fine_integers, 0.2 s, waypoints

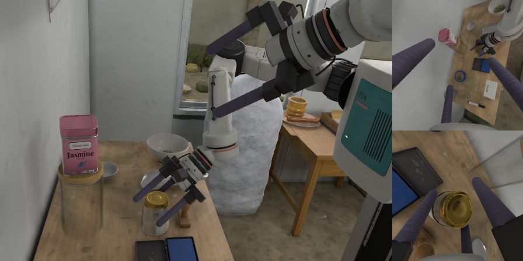R 682 0 74, 73 22 -65, 62 18 76, 80. L 580 163 455, 54 -55 -63, -84 -39 -38, 116. Camera 754 679 617, -22 -88 -42, -98 19 12
68191,3,7439,14778,19788,9154,7994,58025,16319,45524,21723,-16645,12839,11600

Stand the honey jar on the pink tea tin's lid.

68176,-32,7427,14753,19787,9122,4021,58073,16316,45500,21727,-16656,12844,11600
